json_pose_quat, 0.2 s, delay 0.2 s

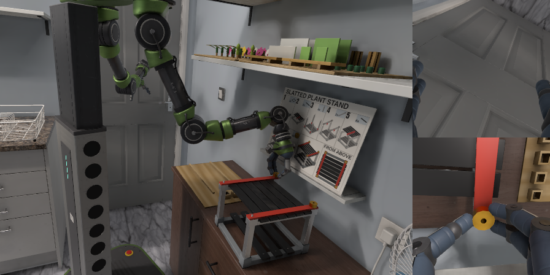R 467 -571 1012, 2 8 -100, 22 97 9, 17, tips 0 -17 144, 12 17 146, -12 17 146. L 532 685 1111, 33 34 -88, -94 6 -33, 126, tips 0 75 145, 12 -74 147, -12 -74 147. Base. Camera -440 -1066 1471, 66 68 -32, 73 -67 8
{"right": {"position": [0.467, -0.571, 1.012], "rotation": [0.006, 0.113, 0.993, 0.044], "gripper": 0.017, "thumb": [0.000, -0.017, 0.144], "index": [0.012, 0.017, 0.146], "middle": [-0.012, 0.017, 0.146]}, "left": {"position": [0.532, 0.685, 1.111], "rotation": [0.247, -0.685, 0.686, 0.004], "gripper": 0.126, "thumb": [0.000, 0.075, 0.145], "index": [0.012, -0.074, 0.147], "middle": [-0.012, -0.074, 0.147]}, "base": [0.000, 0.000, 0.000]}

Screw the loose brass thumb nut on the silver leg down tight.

{"right": {"position": [0.466, -0.571, 1.012], "rotation": [0.018, 0.452, 0.891, 0.036], "gripper": 0.003, "middle": [-0.012, 0.016, 0.146]}, "left": {"position": [0.531, 0.685, 1.111]}}
